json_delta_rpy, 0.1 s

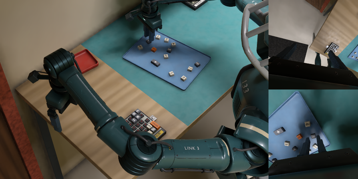R 602 -280 39, 0 0 -100, 89 -46 0, 23. L 536 339 307, 0 0 -100, 0 -100 0, 110. Base. Camera 0 896 1340, 31 -54 -78, -88 -48 -2

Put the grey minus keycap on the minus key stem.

{"right": {"position": {"x": 0.4, "y": 0.3, "z": -7.1}, "rotation": {"roll": 0.0, "pitch": 0.0, "yaw": -0.2}}}
